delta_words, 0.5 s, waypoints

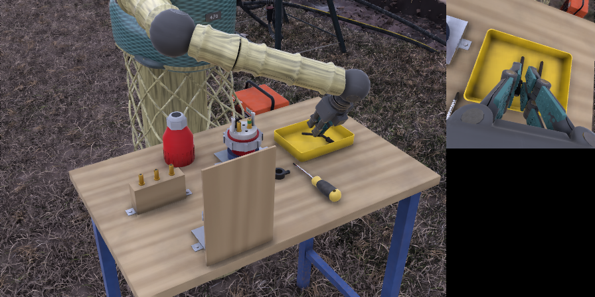R 262 836 1402, -27 82 50, 88 0 47, 11. Base. Camera 913, -1 54 84, 100 2 0

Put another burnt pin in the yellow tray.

R right 2 down 32 near 2 tipaway 0 close 4 B500500500
